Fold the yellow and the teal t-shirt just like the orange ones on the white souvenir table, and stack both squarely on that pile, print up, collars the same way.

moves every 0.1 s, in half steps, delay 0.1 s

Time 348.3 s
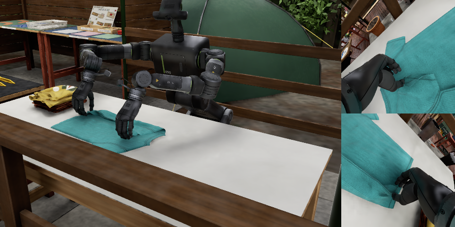C520 R404635626510599514446517418026t515527624i521567625m504567625r487568622l472570609e390584716 L455634565505600507555491583026t515474624i521433626m504432625r487432622l472430610e540597609

R493498492494500505500 L487498488495500504500
R493498492494500505500 L487496488495500504500
R495496491494500505500 L487496488494500502500
R496496493493500504500 L490496488
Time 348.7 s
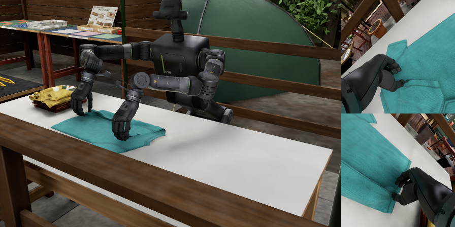C520 R402635623506599510445511417026t515526624i521567625m504567625r487568622l472570609e390585716 L452634562503600504555495583026t515474624i521433626m504432625r487432622l472430610e538597610

R496496493494500502500 L490498488497500503500
R495496491494500502500 L490496488497500503500
R495496491e503496495 L488496486
R496496493497500503500 L490496488498500501500
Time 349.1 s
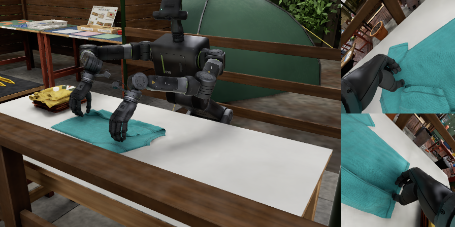C520 R401634621504600505445507417026t515526624i521567625m504567625r487568622l472570609e390585716 L449634559502600502555498583026t515474624i521433626m504432625r487432622l472430610e534596611

R497496497497500503500
L499498498
hold
hold
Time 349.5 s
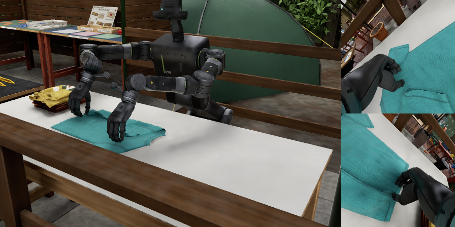C520 R400634620503600504445505417026t515526624i521567625m504567625r487568622l472570609e390585716 L448634558501600502555498583026t515474624i521433626m504432625r487432622l472430610e533596611

hold
R499494498498500501500t500498500i500502500m500502500r500502500l500502500 L499496498498500501500t500501500i500499500m500499500r500499500l500499500
R496490495495500504500 L498492494
R493486492493500504500 L494488490498498501500
R493482492494500502500t500499500m500501500l500501500 L494484490497498503500t500501500i500499500
R489478491497500503500 L491480489
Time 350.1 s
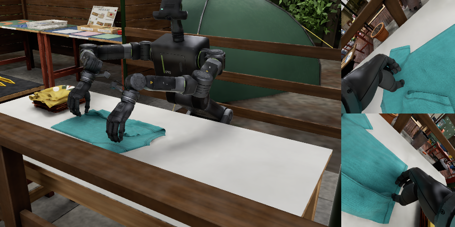C520 R399633619501600502445502417029t515525624i521569625m504569625r487570622l472572609e390585716 L447633556500600501555499583027t515474624i521432626m504431625r487431622l472429610e531595612

R489472491t500498500i500501500m500502500r500501500l500501500 L492474488t500501500l500499500
R488466489l500501500 L491466489
R488464489i500502500r500502500l500502500 L493462492t500501500m500499500r500499500
R488464489 L495460494
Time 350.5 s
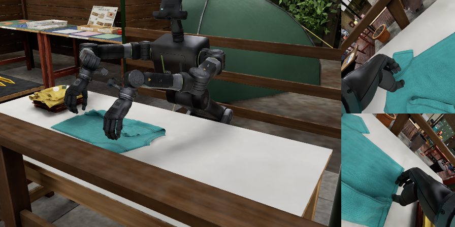C520 R397628617500600501445500417032t515523624i521570625m504571625r487571622l472573609e390583715 L445629554500600500555500584029t515475624i521431626m504431625r487431622l472429610e527592613

R491468492 L496464495
R493478495 L497476500
R497490500 L501490502
hold
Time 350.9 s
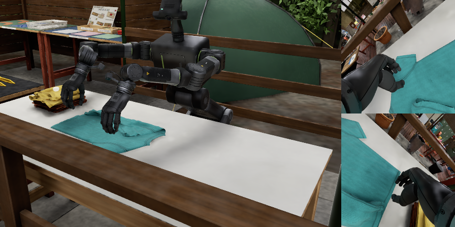C520 R394623615500600501445500417033t515523624i521571625m504571625r487572622l472574609e391581713 L444623552500600500555500584030t515476624i521431626m504430625r487430622l472429610e524588614

hold
hold
B501500500
B507500500
B519500500
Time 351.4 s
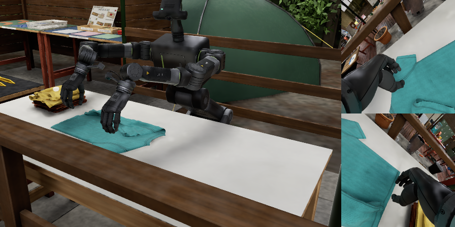C520 R394622615500600500445500417034t515523624i521571625m504571625r487572622l472574609e391581713 L444622552500600500555500584030t515476624i521431626m504430625r487430622l472429610e524588614

B532500500
B542500500
B547500501
B546500501
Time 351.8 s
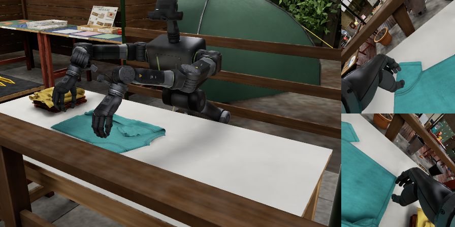C520 R386623603500600501445501417034t515523624i521571625m504571625r487572622l472574609e385581704 L436623541500600500555500584030t515476624i521431626m504430625r487430622l472429610e517588605

B539500500
B529500500
B516500500
hold
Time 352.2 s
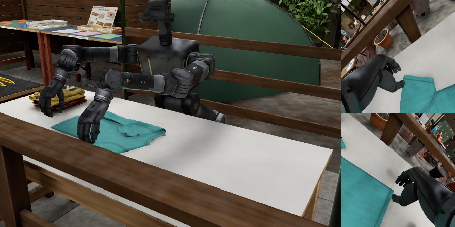C520 R378623590500600501445501416034t515523624i521572625m504571625r487572622l472574609e375580689 L428623527500600500555500584030t515476624i521431626m504430625r487430622l472429610e509588589

hold
hold
hold
hold
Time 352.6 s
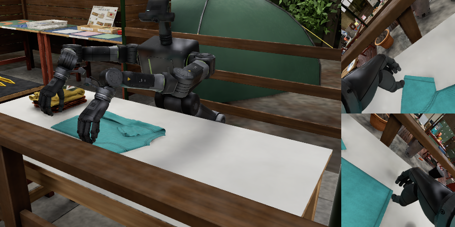C520 R378622591500600500445500416034t515523624i521572625m504571625r487572622l472574609e375580689 L428622528499600500555501584030t515476624i521431626m504430625r487430622l472429610e509588590

hold
hold
hold
hold
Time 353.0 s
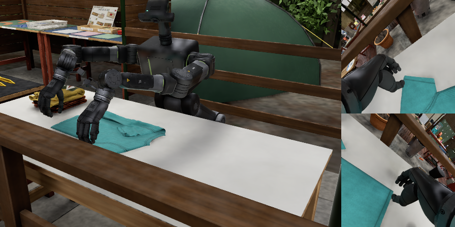C520 R378622590500600501445500416034t515523624i521572625m504571625r487572622l472574609e375581689 L428622528500600500555500584030t515476624i521431626m504430625r487430622l472429610e508588590

hold
R501504502t500501500m500499500r500499500l500499500 L503504503
R503512503i500499500 L503512503
R501518504 L505518503
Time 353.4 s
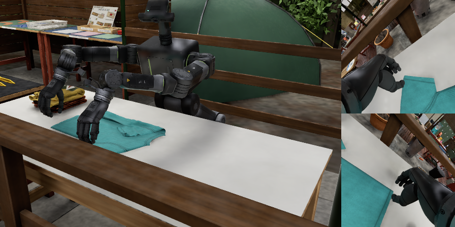C520 R378623591500600500445500416033t515523624i521572625m504571625r487572622l472574609e375581689 L428623528500600500555500584030t515476624i521431626m504430625r487430622l472429610e508588590

R501518504 L505518503
R501520504 L505520503
R501522504 L505522503
R501524504 L507524505
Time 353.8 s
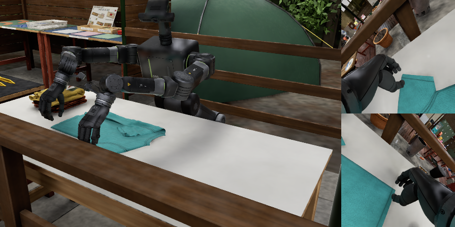C520 R378628591500600501445500417032t515524624i521571625m504570625r487571622l472573609e375583690 L429628528500600500555500584030t515476624i521431626m504430625r487430622l472429610e509591589

R503524503 L507524505
R504522505 L505524503
R502520506 L504520505
R501516504 L504516505
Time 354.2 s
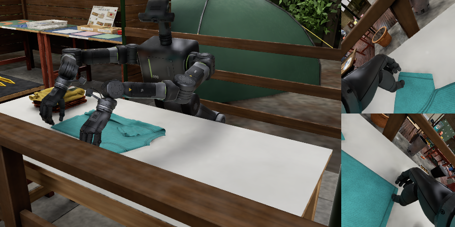C520 R378633592500600501445500417032t515524624i521571625m504570625r487571622l472573609e374586690 L429633528500600500555500584030t515476624i521431626m504430625r487430622l472429610e511594589

R500514503 L504514505
R501508502 L504508502500502500500
hold
L501496502500500500500
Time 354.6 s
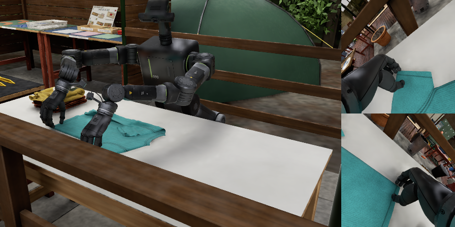C520 R378636592500600500445500416032t515524624i521571625m504570625r487571622l472573609e374587691 L430636529500600500555500583030t515476624i521431626m504430625r487430622l472429610e512596589

hold
hold
R501498502 L504500502
R501502502 L503502503
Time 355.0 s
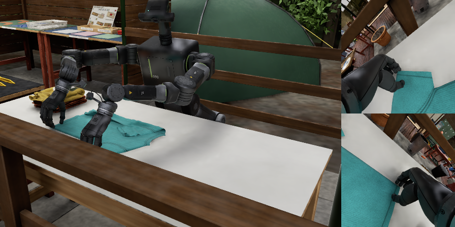C520 R378636592500600500445500416032t515524624i521571625m504570625r487571622l472573609e374587691 L430636529500600500555500584030t515476624i521431626m504430625r487430622l472429610e512596589

R501504502 L503506503
R501506502 L501506502
R501504502 L501506502
R501506502 L501506502i500499500
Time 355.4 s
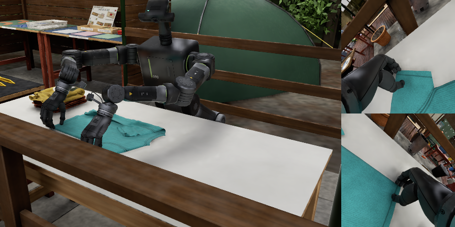C520 R378637592500600500445500416032t515524624i521571625m504570625r487571622l472573609e374588691 L430637529500600500555500584030t515476624i521431625m504431625r487430622l472429610e512597589

R501506502 L503508503
R501508502t500499500
L503508500
hold
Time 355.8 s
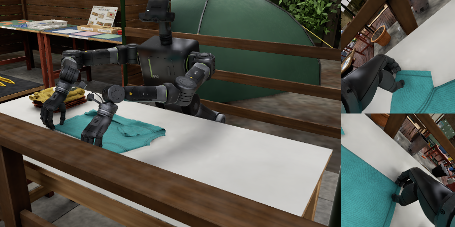C520 R378637592500600500445500417032t515524624i521571625m504570625r487571622l472573609e374588690 L430637529500600500555500584030t514475624i521431625m504430625r487430622l472429610e512597589

Rt501504500i500498500m500499500r500495500l500495500 Lt501501501
R504506505t502517496i500491498m500495498r500494500l500494500 L501510502
R507506508t503529490i499485496m500492497 L503510503t501500500i500501500r500504500l500504500
R505506509t504535485i499481494m500489497r500496500l500496500 L504508505t502487497i500508498m500504499r500507500l500506500
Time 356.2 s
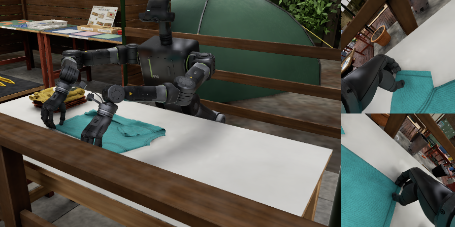C520 R379637593500600501445501416019t516532623i521565624m504567624r487566622l472568609e374588690 L430637529500600500555500583030t514475624i521431625m504431625r487430622l472429610e511597589

R504502507i499486495m500491498r500497500l500497500 L507508508t503474491i500515496m501508498
R505502509t502516493i500488496m500493499r500496500l500496500 L508506509t505463484i499520493m501511496
R506502510t502514494i500485495m500493498r500496500l500496500 L508504509t504472487i499515495m500509498r500502500l501503500
R508504512500500500500t503515493i500484495m500493498r500496500l500496500 L508502509t503482492i499513496m500506499r500503500l501503500
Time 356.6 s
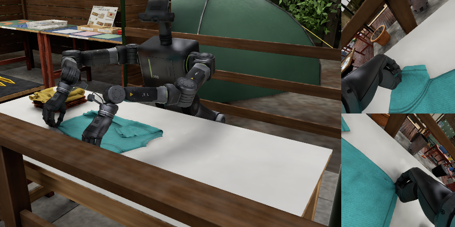C520 R379638594500600500445500417000t516550617i521560623m504560623r487562622l472564609e373589692 L430638530500600500555500584000t516454618i520441623m505440622r487437622l472434610e513598588

R509504511t503515492i499483494m501492497r500496500l500496500 L508504509t503483492i500515495m500505499r500504500l500504500
R508506509t502516492i498482494m501491498r500496500l500496500 L508506509t503482491i500517494m500506499r500504500l500504500
R508506509i498482493 L508508509t503481490i500519493m500507498r500504500l500504500
R506508510t503518491i499482493m500491497r500497499l501497500 L509508511r500503500l500503500
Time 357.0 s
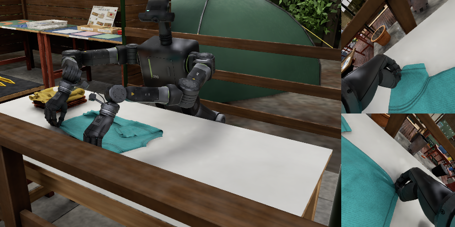C520 R380637595500600499445499417000t517550618i521559624m504558624r487557622l472559609e373589693 L431637531499600499555501584000t516451618i521439624m504442623r487441622l472439610e515599588

R505508509t503519489i500481492m500490496r500497499l501497500 Lt503481490i499521493m501507498r500503500l500503500
R504508507t503520489 L507510508t503481489i498521492r500503500l500503500
Rm501490496r500498500l500498500 Lt503480489m501508497
Rt502521488i496483493m501490496r500498500l500498500 L502510506t503479488i496521491m500508497r500503500l500502500
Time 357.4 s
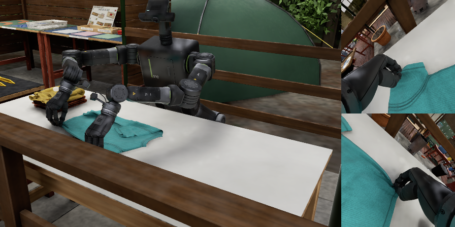C520 R381637596500600499445499417000t518550619i524556624m504556624r487554621l473556610e373589694 L432637532499600499555502584000t517451619i523441625m505444624r487445622l472443610e517599587

Ri495483493
Ll500502500
R503508503t502522487i496482492m500489496r500499500l500499500 Lt505479488i502522491m501509496
hold
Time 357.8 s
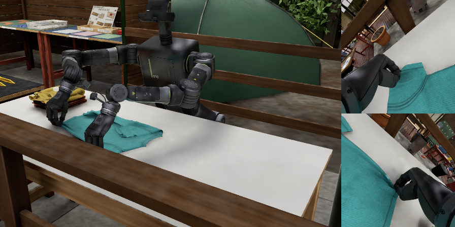C520 R381637596500600499445499417000t516550619i520556625m504556624r487552621l473554610e373589694 L431637533499600499555501583000t514451619i517440625m503444624r487447622l472445610e517599587

Lt506478488i502523491
Ri503480491r500499500l500499500
Rt504523487 Lr500501500
Ri501480491 Lt502478487m501508496r500502500l500501500
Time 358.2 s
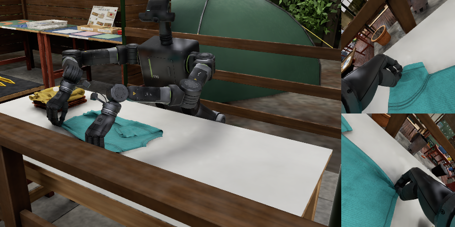C520 R381637596500600499445499417000t516550619i522555625m504555625r487551621l473553610e373589693 L432637532499600499555501584000t518450619i529444625m504446624r487447622l472446610e517599587

Rm501489495r500499500 L501508504i490518492m501508496l500502500
R501504504500500500500t504523486l500499500 L505498506i490516493
R501500504i499481491 L505488509
R501496507498500501500 L508478509i492518491m500509496
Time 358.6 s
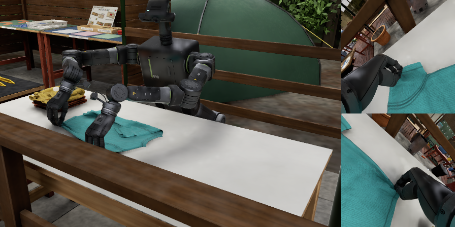C520 R381637596500600499445499416000t515551619i519556625m503556625r487550621l472552610e373589694 L432637533499600500555501583000t516448618i524443626m504445624r487449622l472448610e517599587

R504492507i499480491 L508468512t504480488i498524489
R505488509497500503500m501488494r500499500 L510464515497500500500
R504484507497500503500i496485493l500499500 L511462519
R504484507495500504500i497483492 L514464519498500501500t503480488r500501500
